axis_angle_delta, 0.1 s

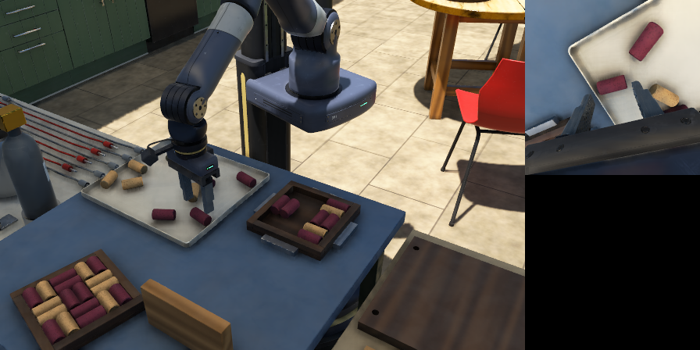R 263 -534 59, 1 1 -100, -99 -10 -1, 58. Base. Camera 1019 -954 692, -65 51 -56, 63 77 -3

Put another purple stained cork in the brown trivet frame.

position: 0.0 0.0 -0.9
base: 0.0 0.0 0.0
